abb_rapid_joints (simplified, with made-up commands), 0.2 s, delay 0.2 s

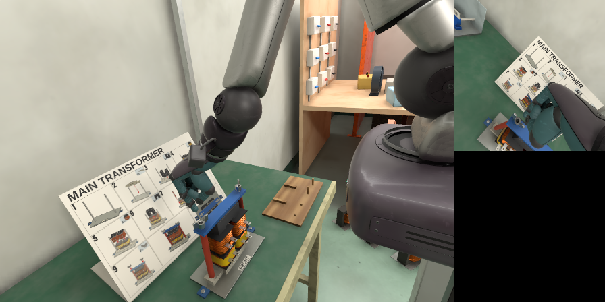R joints -4 31 27 130 52 -27 -45, 429 177 230, 0 0 -100, 98 19 0, 0, tips 22 45 80, 17 47 124, 6 44 75, -10 40 67, -22 38 60. Torso joints 839. Base. Camera 111 461 539, 55 -73 -42, -82 -55 -12
MoveAbsJ [-3.6,31.4,27.3,130.3,52.5,-26.8,-44.7], v10, fine, tool0;
g_MoveTo 0.0;
Set_thumb [21.9,44.7,80.1];
Set_index [17.3,47.4,124.3];
Set_middle [6.1,43.9,74.6];
Set_ring [-9.9,40.4,66.5];
Set_little [-22.3,38.4,60.3];
Set_torso [839.4];
Set_base [0.0,0.0,0.0];

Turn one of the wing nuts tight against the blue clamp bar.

MoveAbsJ [17.3,41.8,36.8,126.7,17.5,-15.8,-51.0], v500, fine, tool0;
Set_thumb [21.2,43.8,80.5];
Set_index [16.9,47.5,125.1];
Set_middle [6.6,43.9,74.3];
Set_ring [-9.9,40.4,66.4];
Set_little [-22.3,38.4,59.5];
Set_base [0.1,0.0,0.0];
